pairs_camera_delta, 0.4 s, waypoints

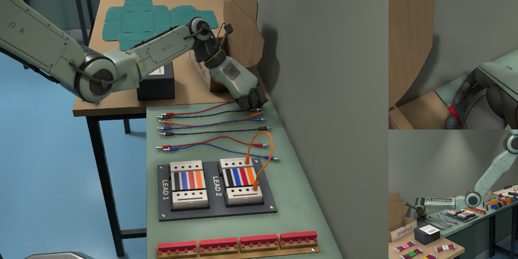R 166 -83 1101, 32 54 78, 62 50 -60, 11, tips 22 35 129, 23 78 131, 8 52 89, -14 48 79. Base. Camera 633, 1 -77 -64

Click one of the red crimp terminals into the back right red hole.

position x=+0 y=+5 z=+3 rotation rx=-0.1 ry=-0.1 rz=+0.0 grip=+1 thumb thumb_x=+0 thumb_y=+0 thumb_z=+0 index index_x=+0 index_y=+0 index_z=+0 middle middle_x=+0 middle_y=+0 middle_z=+0 ring ring_x=+0 ring_y=+0 ring_z=+0 | base forward=+0 left=+0 turn_left=+0.0
